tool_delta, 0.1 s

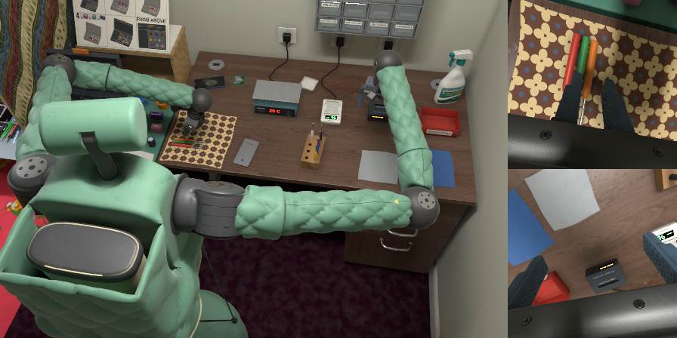R 381 1243 1156, 0 100 0, -92 0 39, 110. L -344 1440 1250, -41 91 8, 18 -1 98, 23. Base. Camera 1673, -4 81 59, 100 5 0

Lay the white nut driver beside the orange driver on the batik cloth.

R500500500 L498500494500498500500 B500500500
